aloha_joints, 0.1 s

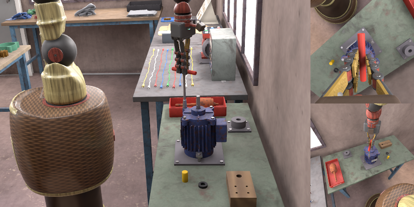R joints 10 -5 29 104 0 52 -139, 486 -81 337, 0 0 -100, 78 63 0, 13. Torso joints 258. Base. Camera 153 -1464 796, 14 91 -39, 98 -18 -5
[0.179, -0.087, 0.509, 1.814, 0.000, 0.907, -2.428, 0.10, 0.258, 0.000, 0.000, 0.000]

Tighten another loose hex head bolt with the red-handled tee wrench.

[0.181, -0.086, 0.509, 1.814, 0.002, 0.907, -1.961, 0.00, 0.258, 0.000, 0.000, 0.000]
